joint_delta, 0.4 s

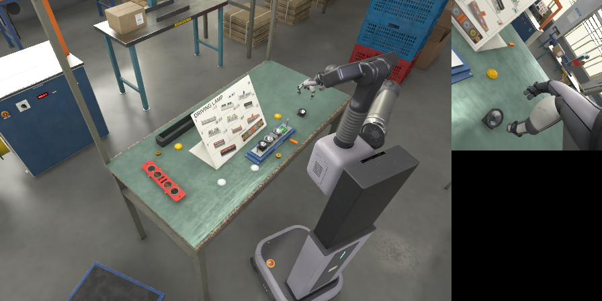R joints 117 61 51 83 -64 -42 -18, 579 -290 939, -1 0 -100, 89 46 -1, 59, tips 12 4 105, 20 75 105, 6 75 105, -8 33 55. Torso joints 745. Base. Camera -415 685 1915, 61 -30 -74, -43 -90 1

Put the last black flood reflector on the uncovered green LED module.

R483500495497501520496501t500500500i500500500m500500500r500500500 B500500500
